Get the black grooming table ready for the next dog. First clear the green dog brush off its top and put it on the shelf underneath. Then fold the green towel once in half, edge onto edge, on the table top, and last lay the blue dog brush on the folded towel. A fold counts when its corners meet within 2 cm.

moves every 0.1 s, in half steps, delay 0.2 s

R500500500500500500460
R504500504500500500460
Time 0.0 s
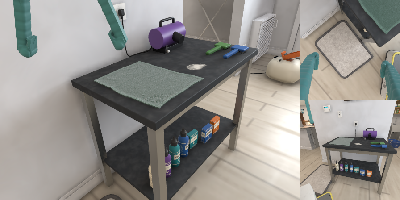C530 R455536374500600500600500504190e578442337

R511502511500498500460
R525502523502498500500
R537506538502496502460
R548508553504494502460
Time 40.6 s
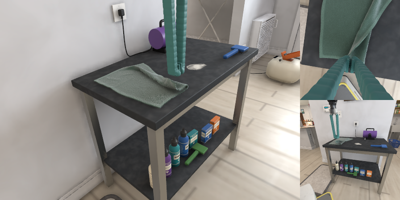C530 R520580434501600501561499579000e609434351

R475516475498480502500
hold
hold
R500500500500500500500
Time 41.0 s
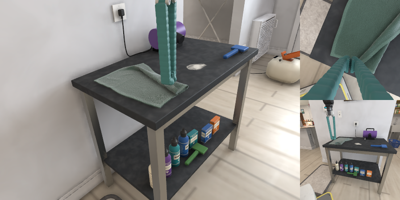C530 R513584427500600501542499591000e606434350

hold
hold
R502498500500500500537
R502500502500504500500
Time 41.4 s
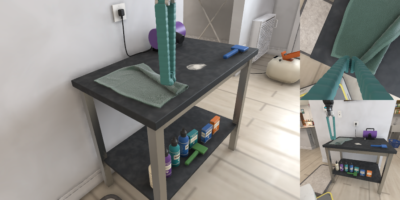C530 R512584426500600500542500591000e606434350

R502502502500510500500
R504504504500518500500
R509504505500524500500
R511504507500530500500
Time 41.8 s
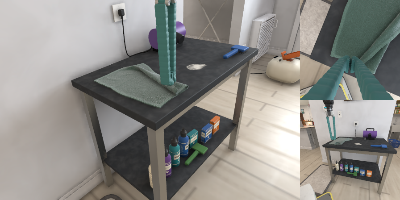C530 R513584427500600500545499589000e606435350

R511506509500534500500
R509508509500536500500
R511508509500538500500
R511506509500538500500
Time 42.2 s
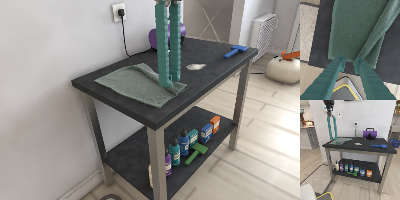C530 R515585428500600500563500578034e607434351

R511506509500536500500
R509508507500536500500
R509508507500536500500
R509512507500530500500
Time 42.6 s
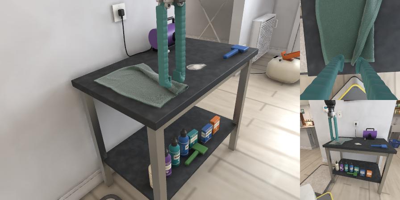C530 R517587430500600500581500558037e607435352

R507516505500524500500
R504524504500516500500
R504530502500508500500
R502532502
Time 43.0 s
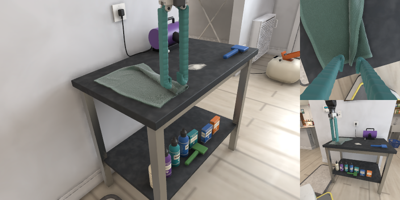C530 R518590431500600500593500538037e607435353

R500528500
R500520500
R500514500
R502506500
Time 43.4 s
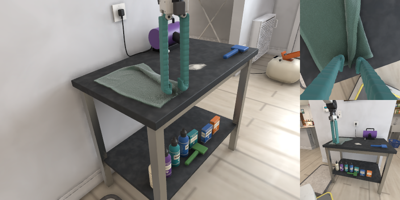C530 R519596432500600499594500535037e605436354

hold
hold
hold
R500500500500500500463
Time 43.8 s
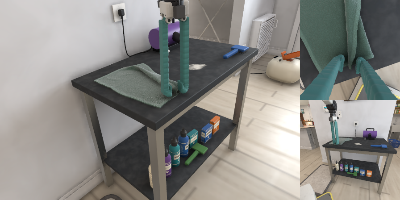C530 R519598432500600500594500535037e605436355

hold
hold
hold
hold
hold
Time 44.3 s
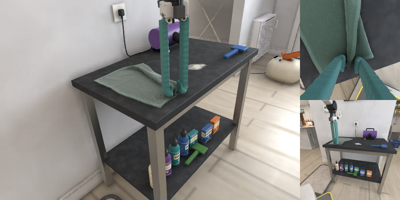C530 R519598432500600500594500535024e605436355

hold
hold
hold
hold
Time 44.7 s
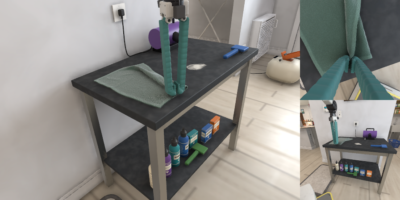C530 R519598432500600500594500535003e605436355

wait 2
R498496498500496500500
R495492495502492500500
R493486491502484500500
R490482487500478500500
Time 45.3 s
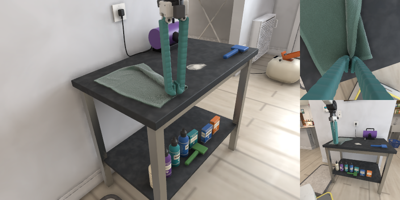C530 R518598431500600500593500536002e605436355

R486480484500472500500
R482482482498466500500
R480486480498464500500
R480492480498464500500
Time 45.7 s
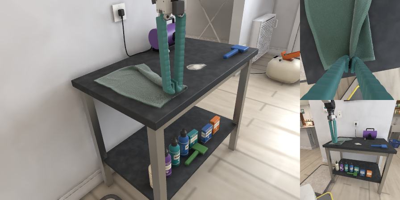C530 R517594429500600501587499549002e605435352

R479494478500464502500
R481496478500464502500
R481500478498466502500
R480504480498468500500
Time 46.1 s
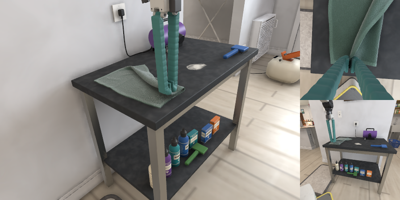C530 R512592424500600501569499573002e604435351

R480510480498470500500
R481514478500474500500
R484516480500478502500
R484516484500482502500
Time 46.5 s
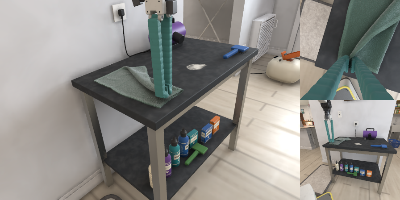C530 R507594420500600500550500587002e602436350

R489512489498488502500
R493508493498492500500
hold
hold
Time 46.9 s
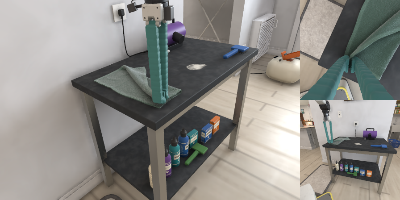C530 R504597416500600500540500592002e600436350

hold
R500500500
R500500500502500500517
hold
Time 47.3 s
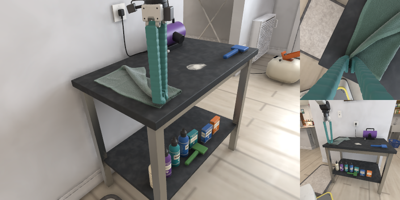C530 R504597416500600500539500592002e600436350

hold
hold
hold
hold
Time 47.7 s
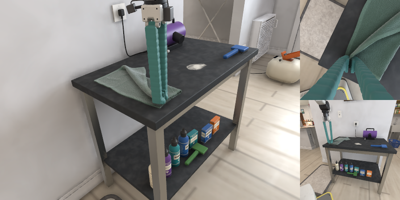C530 R504597416500600501539500592005e600436350

hold
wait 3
R498500496
R495500491
R488502481
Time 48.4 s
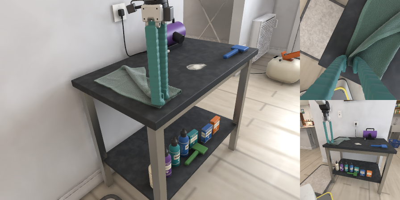C530 R504597416500600501539500592019e600436350

R483502476500500500514
R481498472
R483492474
R487478477
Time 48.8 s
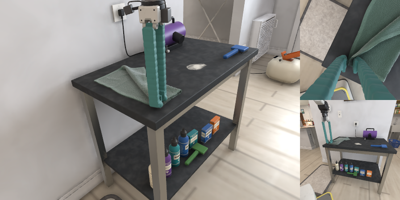C530 R502597413500600501539499592020e599436348

R490464487
R491452507
R489452529
R486456556498502500500
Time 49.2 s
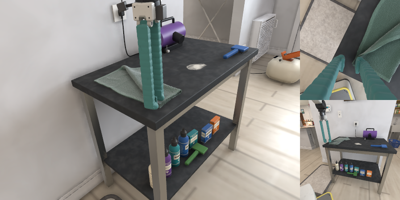C530 R499594408500600501539499592033e599436346

R483462577
R478466591500504500500
R475468600
R476468602502504500500
